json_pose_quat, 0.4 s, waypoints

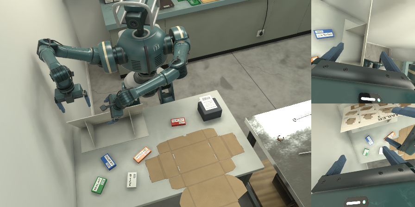R 389 -399 430, 0 0 -100, 0 100 0, 110. L 358 -271 307, -40 -51 -76, -90 5 44, 110. Base. Camera 1209 -152 1284, -64 10 -76, 24 97 -8
{"right": {"position": [0.389, -0.399, 0.430], "rotation": [0.000, 0.000, -1.000, 0.000], "gripper": 0.110}, "left": {"position": [0.358, -0.271, 0.307], "rotation": [0.345, 0.689, -0.637, 0.030], "gripper": 0.110}, "base": [0.000, 0.000, 0.000]}

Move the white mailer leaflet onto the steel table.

{"right": {"position": [0.389, -0.399, 0.431]}, "left": {"position": [0.348, -0.283, 0.305], "rotation": [0.365, 0.706, -0.606, 0.016]}}
